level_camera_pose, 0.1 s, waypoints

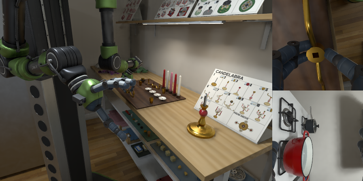R -29 192 366, 81 14 -56, 12 -99 -7, 126, tips 0 -75 146, 12 74 147, -12 74 147. L -67 484 1264, 0 100 0, -99 0 -10, 20, tips 0 18 144, 12 -17 145, -12 -21 146. Base. Camera 535, 0 36 93, 100 0 0
R493548341581514444512401493126t500500500i500500500m500500500 L483621566500600500401500490020t500500500i500500500m500500500 B500500500

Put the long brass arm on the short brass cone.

R493548341581514444512401492126 L494617560501600501400501507005t500479490i500514494m500520492
